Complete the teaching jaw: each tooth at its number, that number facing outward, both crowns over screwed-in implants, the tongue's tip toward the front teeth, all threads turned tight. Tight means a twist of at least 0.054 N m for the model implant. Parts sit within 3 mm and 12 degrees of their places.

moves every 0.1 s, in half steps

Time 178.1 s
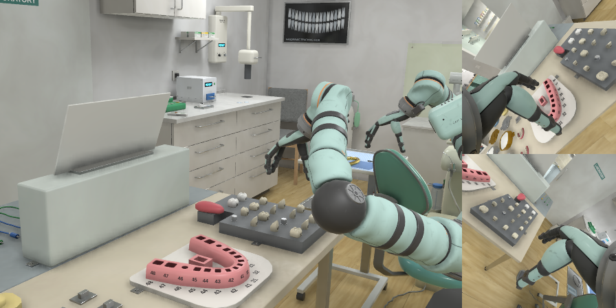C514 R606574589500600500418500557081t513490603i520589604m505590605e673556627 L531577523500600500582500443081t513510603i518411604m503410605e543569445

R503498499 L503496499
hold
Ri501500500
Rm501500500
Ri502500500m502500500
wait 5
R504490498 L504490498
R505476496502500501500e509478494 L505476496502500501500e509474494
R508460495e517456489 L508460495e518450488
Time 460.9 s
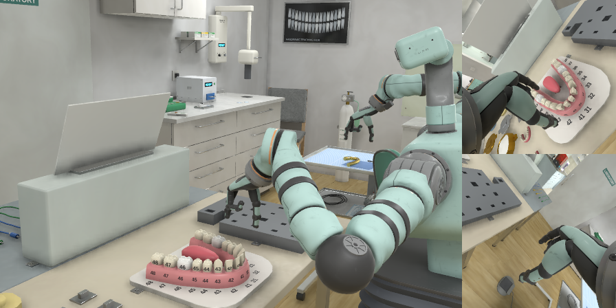C514 R603580651501600500409501541048t513498604i513580605m505537562e697532630 L503596502499600500577501436046t512501604i513420605m505464562e542585424

L513466477
L508482488
L502494497
hold
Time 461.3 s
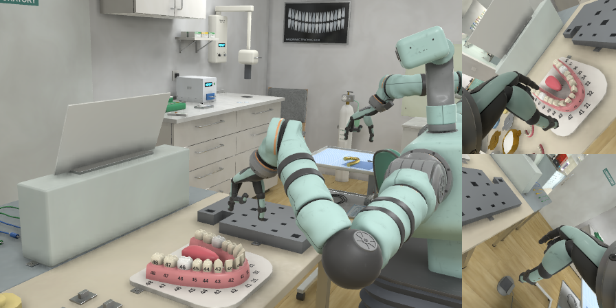C514 R603580651501600500409501541048t513498604i513580605m505537562e697532630 L505592499499600500577500436048t512502604i513419605m505464563e544583423

hold
hold
hold
hold
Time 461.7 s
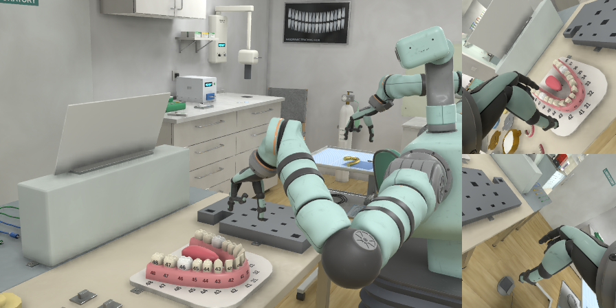C514 R603580651501600500409501541048t513498604i513580605m505537562e697532630 L505592499499600499577500436048t512502604i513419605m505464563e544583423

hold
hold
hold
hold
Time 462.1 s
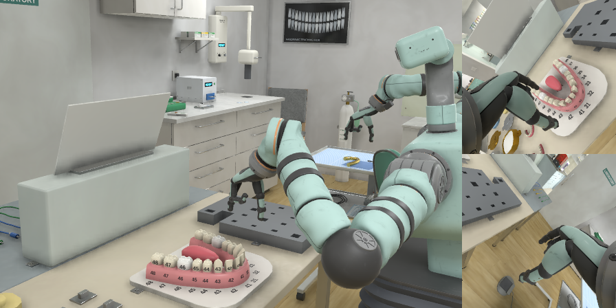C514 R603580651501600500409501541048t513498604i513580605m505537562e697532630 L505592499499600499577500436048t512502604i513419605m505464563e544583423

done
